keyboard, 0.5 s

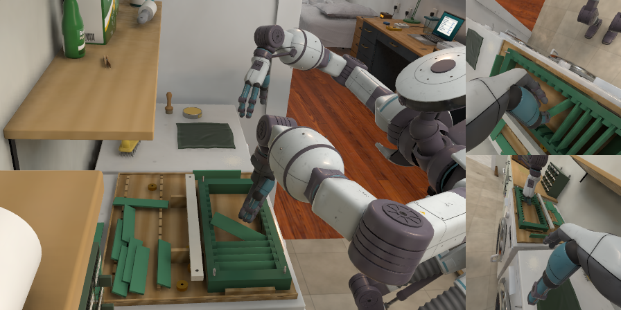R 123 631 1524, 0 100 0, -47 0 -88, 119, tips 21 -14 152, 34 130 154, 9 130 155. L 95 741 1022, -38 79 -49, -11 -56 -82, 20, tips 22 -37 153, 30 -78 155, 6 -78 154. Base. Camera 825, 3 48 88, 100 -7 0

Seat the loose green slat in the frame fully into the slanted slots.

L> a9 f16 s11
